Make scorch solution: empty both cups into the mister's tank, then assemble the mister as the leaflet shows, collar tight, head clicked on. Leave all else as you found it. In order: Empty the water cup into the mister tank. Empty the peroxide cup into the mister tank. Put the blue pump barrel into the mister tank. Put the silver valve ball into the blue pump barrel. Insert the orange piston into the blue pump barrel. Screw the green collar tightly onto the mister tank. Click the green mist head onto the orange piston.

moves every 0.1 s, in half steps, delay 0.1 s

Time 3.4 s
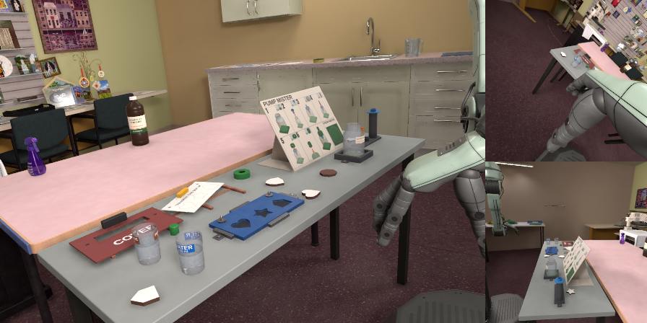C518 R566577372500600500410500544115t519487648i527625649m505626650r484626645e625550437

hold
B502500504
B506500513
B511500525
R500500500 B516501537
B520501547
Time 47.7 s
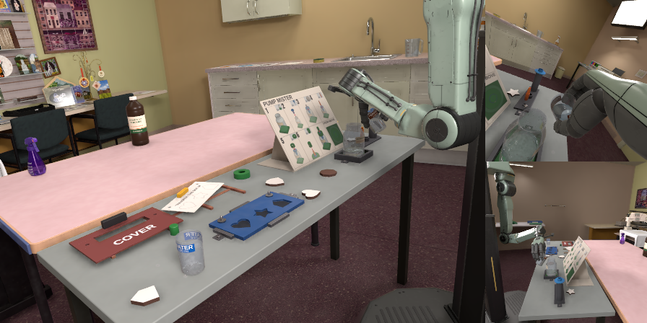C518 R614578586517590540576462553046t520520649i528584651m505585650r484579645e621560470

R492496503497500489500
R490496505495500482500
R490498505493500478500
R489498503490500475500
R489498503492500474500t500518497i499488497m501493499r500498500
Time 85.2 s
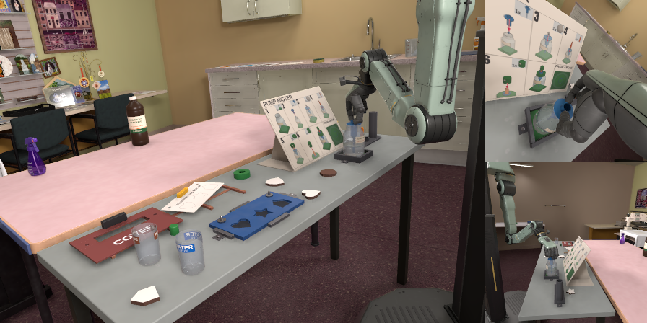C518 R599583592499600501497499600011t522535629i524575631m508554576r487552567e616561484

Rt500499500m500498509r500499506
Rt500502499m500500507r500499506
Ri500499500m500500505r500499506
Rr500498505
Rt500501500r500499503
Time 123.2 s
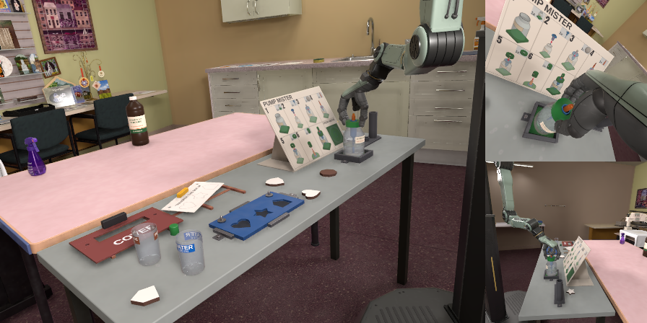C518 R597580591499600500449500586050t519520649i531589650m508590649r487552568e616514483

R500502500501548499500
R501502499500546500500
R501502499500546500500
R501502499500546500500
R500502500499546499500
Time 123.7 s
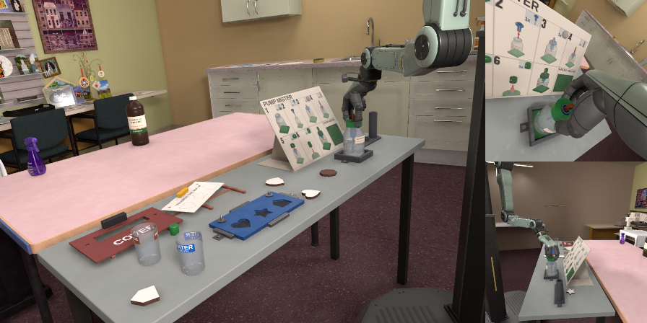C518 R598580591499600500493500600050t519520649i531589650m508590649r487552568e617514477

R500502500499546499500
R500502500501546499500
R501502499501548499500
R501502499500552500500
R500502500499558501500
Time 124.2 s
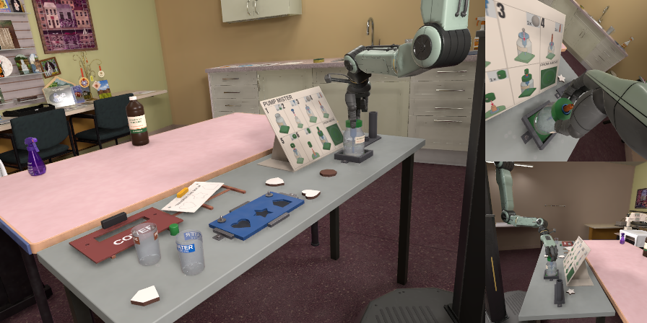C518 R598580591500600501536499593050t519520649i531589650m508590649r487552568e616514480

R500502500499562499500
R500502500499566499500
R500502500497574500500
R499502499497580500500
R499502499499584499500
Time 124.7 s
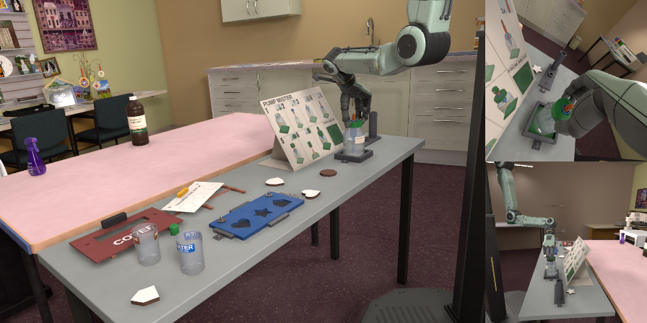C518 R598581591500600500584500555050t519521649i531589650m508590649r487552568e610513493

R500502500499588499500
R500502500499590501500
R500502500499588501500
R500502500497586500500
R499502501497586500500
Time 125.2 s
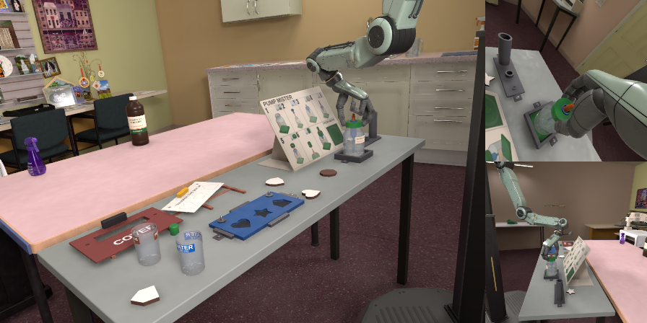C518 R598581591500600501597500475050t519520649i531589650m508590649r487552568e600505517

R499502501499588501500t504538490i498481496m500482494
R500502500499580501500t502519497i499491499m500491498
R500502500499570501500t500499500i499500500m500499500
R500500500500548500500i500501500m500501500
R500502500500520500500
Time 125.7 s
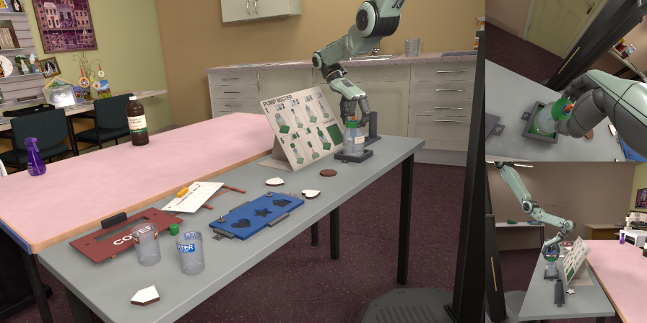C518 R598581591500600500552500415052t519519649i531590650m508591650r487552568e600494538

Rt501500500i500501500m500501500
Rt501499500i500502500m500501500
R500500500501484501500t501495500i499505500m500505500r500499501
R500500500501460501500t501494500i499508500m500507500r500498506
R500500500500438500500t500497500i500505500r500497508
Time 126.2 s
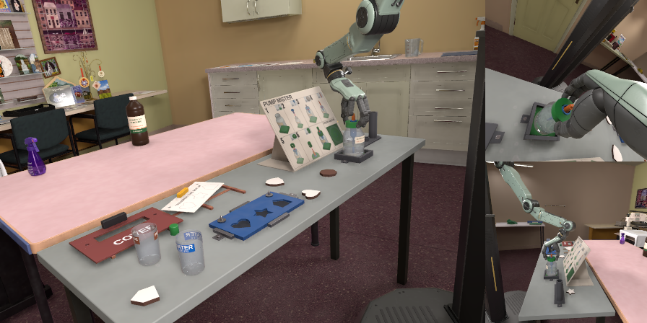C518 R598581591500600500546500411056t519517649i531592650m508593650r487551568e600493539

R499500499500422500500t500501500i500501500m500501500r500498508
R499500499501414499500r500499506
R499500499501414499500i500499500
R500500500501414499500m500499500
R500502500501410499500
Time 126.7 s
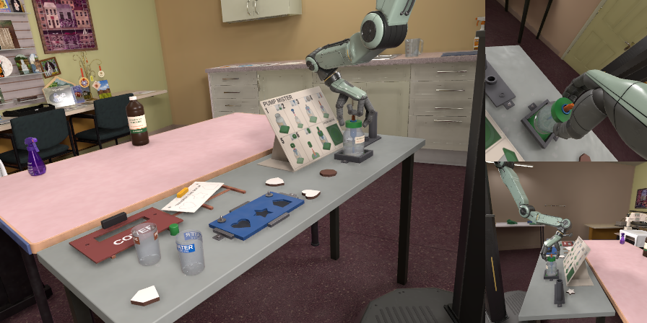C518 R597581591500600500591500458064t520515649i530597650m508598650r487548578e599503521

R500500500503410500500r500500501
R500500500503410500500
R501500499503412500500
R501500499501416501500
R500498500501424501500
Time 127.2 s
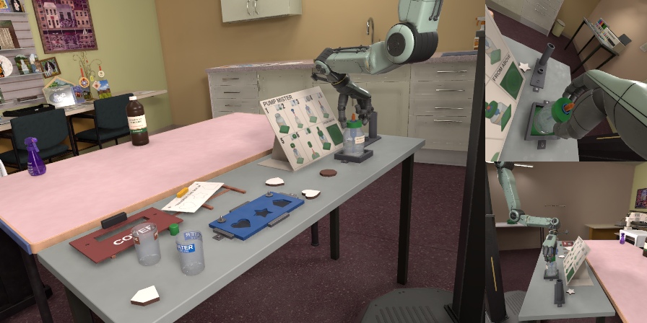C518 R598581591500600499588500548063t520515649i531597650m508597650r487548580e609512496

R500500500503430500500
R500500500503436500500
R500498500501444501500
R499498501501448501500
R501500501501448501500
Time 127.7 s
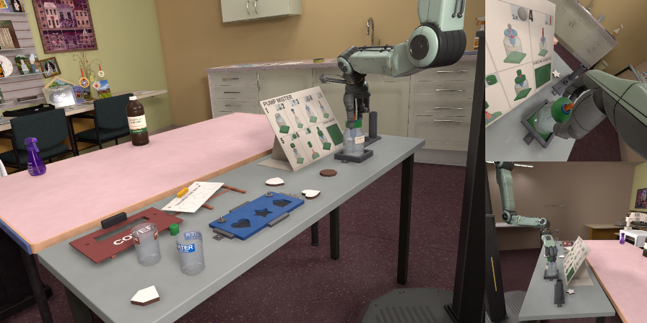C518 R598581591500600499541501591063t520515649i531597650m508597650r487548580e616514481

R501500501501452501500
R500500500501454501500
R500500500501454501500
R501500499501456501500
R501500499500456500500
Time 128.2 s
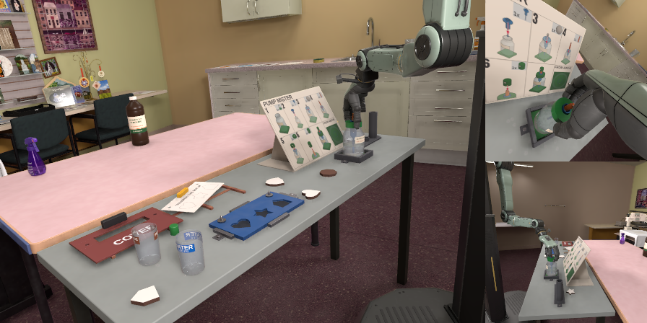C518 R597581591500600500496500600063t520515649i531597650m508597650r487548580e617514477

R501500501500454500500
R500500503500454500500
R500500500500454500500
R501500499500452500500
R500500500500448500500
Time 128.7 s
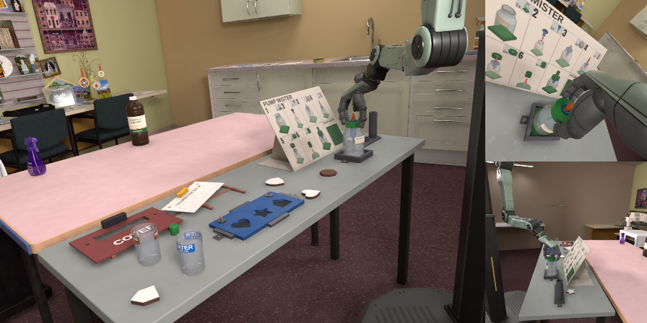C518 R597581591500600500458500591063t520515649i531597650m508597650r487548580e616514481

R500500500500444500500
R501500501500440500500
R501500501499434499500
R501500501499426499500
R500500500497420500500
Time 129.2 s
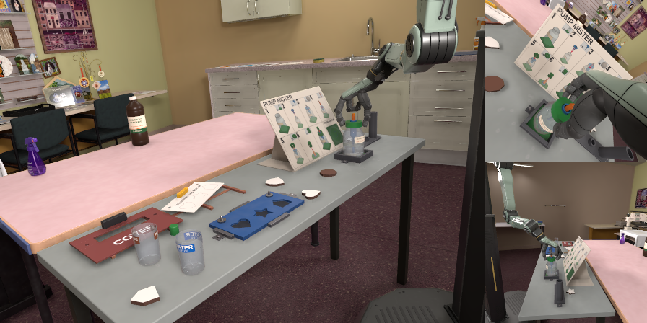C518 R598581591500600501414500551063t520515649i531597650m508597650r487548580e618513495

R500500500497412500500
R500500500499406499500
R500500500499406499500
R500500500499406499500
R500498500499404499500
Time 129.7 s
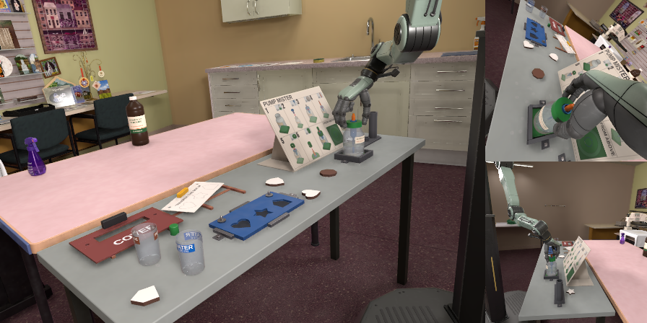C518 R597581591499600501405500470063t520515649i531597650m508597650r487548580e619505521

R500498500497404497500
R500500500498406496500
R500500500500406497500t500501500i500499500m500499500
R499498499500416497500t500505500i500495500m500496500
R500498497500432497500m500495500
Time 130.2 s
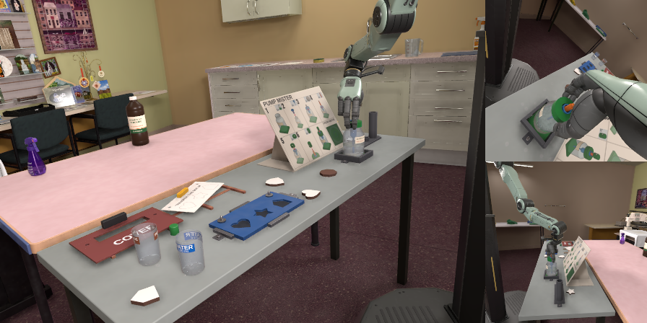C518 R598581592499600501464500407063t520515649i531597650m508597650r487548580e611492542

R501500499500458497500t500505500i500495500m500495500
Rt500499500i500495500m500495500
Rt500503500i500498500m500499500
Rt501518497i499492499m500493498r500501497
Rt502534493i499485497m500486496r500500496
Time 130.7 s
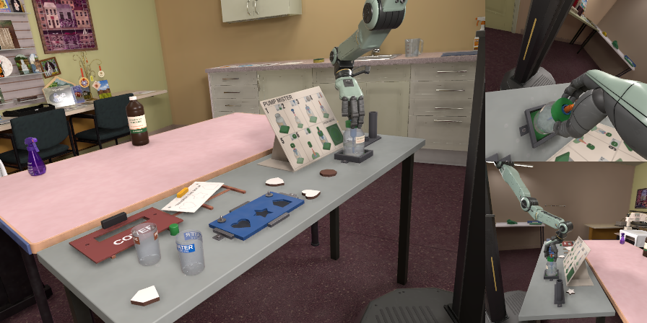C518 R598581591499600500497500400055t520517649i531592650m508592650r487548580e606490544

Rt503539490i498481496m500482495
Rr500500497
R500500500500520500500t503540488i498479495m499480494r500500497
R500500500500546500500r500500497
R501500499500570500500r500500497
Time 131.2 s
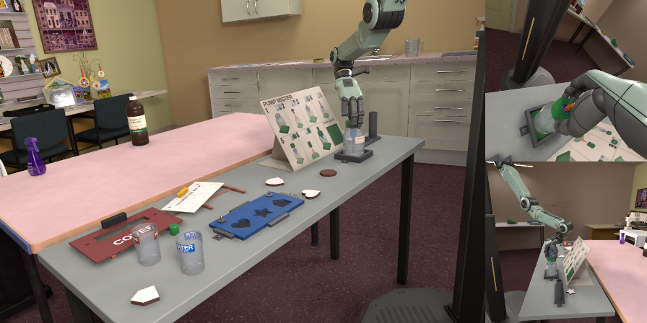C518 R597581591500600500491500400051t520521649i531591650m508591649r487549575e607490545

R501500499500586500500t503539489r500501497
R500500500500594500500
R500500500501594501500r500501497
R500500500501594501500
R500500500501596501500
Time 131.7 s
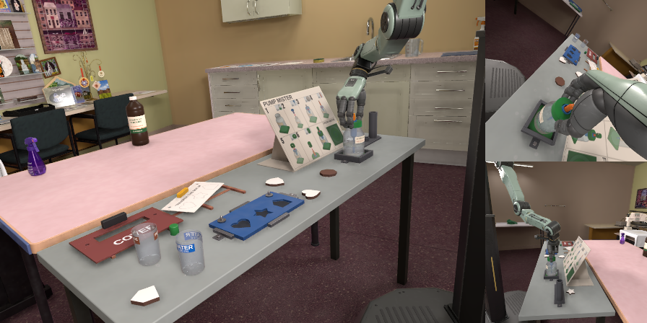C518 R598581592501600500428500430051t519521649i531591650m508591649r487549571e617499533

R500500500501596501500t504540489r500502498
R501502499501594501500
R500500500501592501500
R500500500503586500500
R500500500503580500500
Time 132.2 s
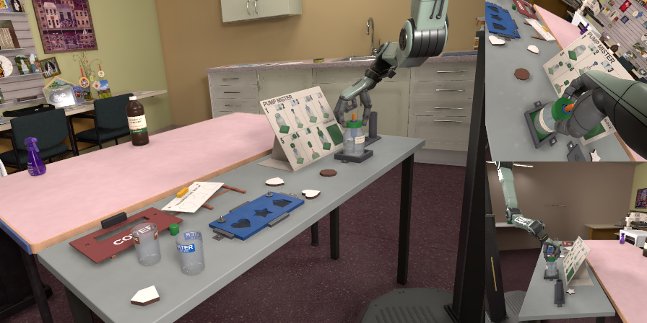C518 R598581591500600499402500521051t519521649i531591650m508591649r487552567e619510506

R500500500503572500500
R500500500501564499500
R500500500501560499500
R500500500503556500500
R500500500503552500500
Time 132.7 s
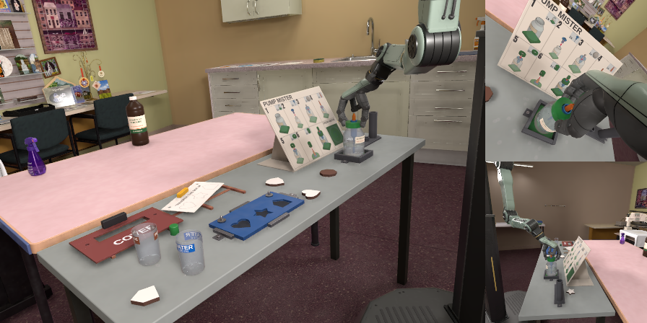C518 R598581591500600499433501574051t519521649i531591650m508591649r487552567e617513486

R500500500500548500500
R499500501500546500500
R499500501501546499500
R500500500501546499500
R500500500500546500500t505540488
